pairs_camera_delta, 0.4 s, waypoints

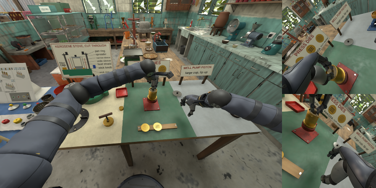R 275 93 573, 0 74 68, -12 -67 73, 64, tips 15 7 124, 24 86 125, 6 86 125, -10 40 66, -21 39 59. L 82 -38 616, 1 73 69, -36 64 -68, 9, tips 15 -35 124, 24 -57 124, 5 -60 125, -10 -43 56, -22 -42 51. Base. Camera 569, 0 -73 -68

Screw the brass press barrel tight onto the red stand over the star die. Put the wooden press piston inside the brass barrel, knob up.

R: position x=+0 y=+0 z=+0 grip=+1 thumb thumb_x=+0 thumb_y=+0 thumb_z=+0 index index_x=+0 index_y=+0 index_z=+0 ring ring_x=+0 ring_y=+0 ring_z=+0 little little_x=+1 little_y=+0 little_z=+0 | L: position x=+0 y=+5 z=+4 rotation rx=+0.1 ry=+0.0 rz=+0.0 grip=-9 thumb thumb_x=+0 thumb_y=-13 thumb_z=-4 index index_x=-1 index_y=+4 index_z=-1 middle middle_x=+0 middle_y=+10 middle_z=-4 ring ring_x=-1 ring_y=+0 ring_z=+0 little little_x=+1 little_y=+1 little_z=+1 | base forward=+0 left=+0 turn_left=+0.0
